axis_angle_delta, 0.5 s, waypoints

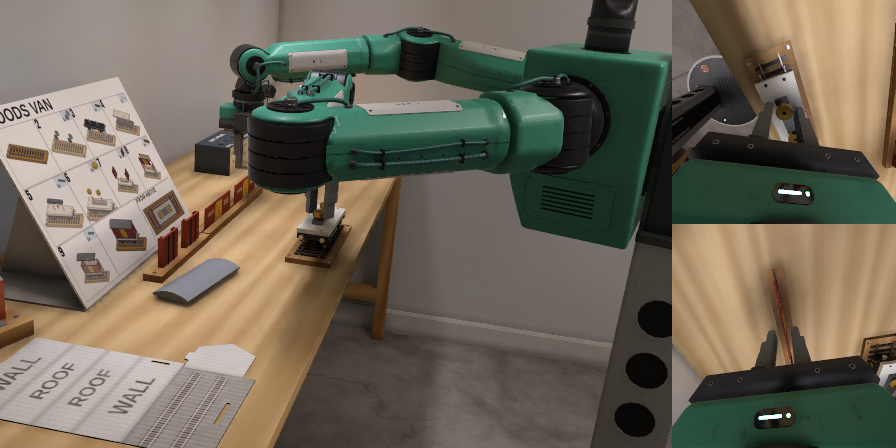R 720 73 86, 0 0 -100, -96 -29 0, 21. L 455 224 79, -1 0 -100, 97 -24 -1, 32. Base. Camera -123 1309 463, 42 -85 -32, -88 -47 8

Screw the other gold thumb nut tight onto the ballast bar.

right position: 0.0 0.0 0.0
left position: 0.0 0.0 0.0; rotation: -0.01 -0.01 -1.00 26.3; gripper: 1.9
base: 0.0 0.0 0.0
